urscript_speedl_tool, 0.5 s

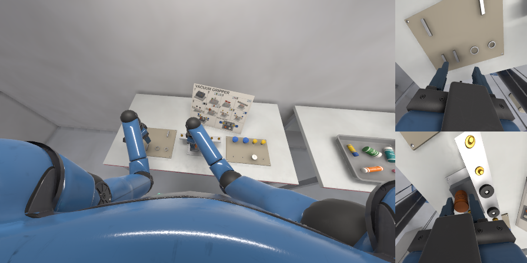R -22 778 372, 0 100 0, 36 0 93, 38. L -337 751 397, 0 100 0, 81 0 -58, 59. Base. Head 6 59. Camera 894, 0 86 51, 100 0 0

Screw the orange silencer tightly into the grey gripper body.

speedl(in_tool([0.000, 0.000, 0.001, 0.00, 0.00, -1.95]), a=5) # right
rq_move(151) # right
speedl(in_tool([0.000, 0.000, 0.000, 0.00, 0.00, 0.00]), a=5) # left
rq_move(95) # left
set_base([0.000, 0.000, 0.000])
set_head([0.00, 0.00])
